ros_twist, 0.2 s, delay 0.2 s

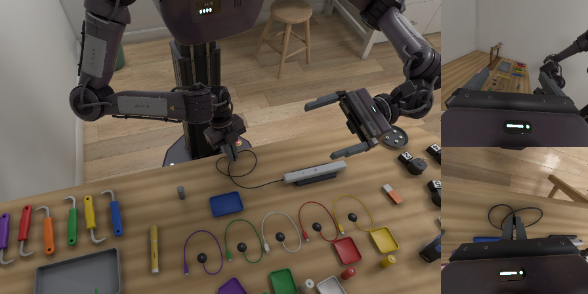R 336 -44 33, 32 14 -94, -16 98 9, 6. L 520 72 314, -7 -99 -7, -98 6 17, 110. Base. Camera 806 -280 812, -54 22 -81, 39 92 0

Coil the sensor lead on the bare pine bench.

right_twist: {linear: {x: 0.023, y: 0.072, z: -0.005}, angular: {x: 0.53, y: 0.21, z: -1.29}}
right_gripper: {position: 0.000}
left_twist: {linear: {x: 0.000, y: 0.000, z: 0.000}, angular: {x: 0.00, y: 0.00, z: 0.00}}
left_gripper: {position: 0.110}
cmd_vel: {linear: {x: 0.000, y: 0.000}, angular: {z: 0.00}}
